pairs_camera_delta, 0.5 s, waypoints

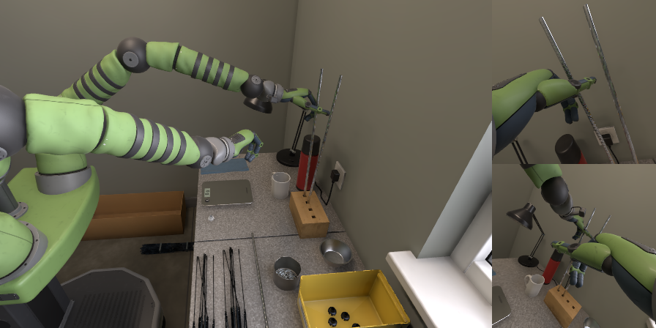R 19 -20 870, 34 43 84, 64 -76 13, 0, tips 81 80 118, 17 27 119, 5 28 119. L 238 -156 1001, 57 71 42, -80 60 8, 0, tips 81 -81 117, 18 -27 120, 5 -28 119. Camera 811, 1 -83 -55

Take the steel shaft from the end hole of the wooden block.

R: position x=+0 y=+0 z=+0 thumb thumb_x=+0 thumb_y=+0 thumb_z=+0 index index_x=+0 index_y=+0 index_z=+0 middle middle_x=+0 middle_y=+0 middle_z=+0 | L: position x=+14 y=+1 z=-6 rotation rx=+0.5 ry=-0.1 rz=+0.0 thumb thumb_x=+1 thumb_y=+0 thumb_z=+0 index index_x=+1 index_y=+0 index_z=+0 middle middle_x=+0 middle_y=-1 middle_z=+0
